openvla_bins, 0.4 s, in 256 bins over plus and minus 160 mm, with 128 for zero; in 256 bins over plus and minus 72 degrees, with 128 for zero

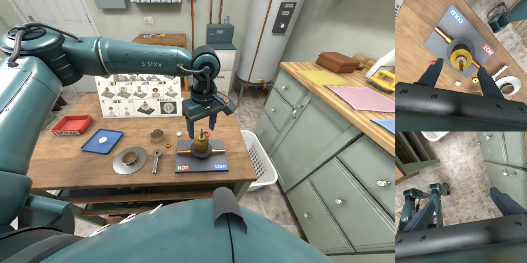R 480 61 239, 0 70 72, 99 12 -12, 110. L 14 -4 446, -1 71 71, -85 37 -38, 69. Base. Head 10 46. Camera 469, 0 -70 -72

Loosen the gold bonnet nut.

128 128 128 128 128 128 255 128 153 154 128 128 128 161 128 128 128 128 128
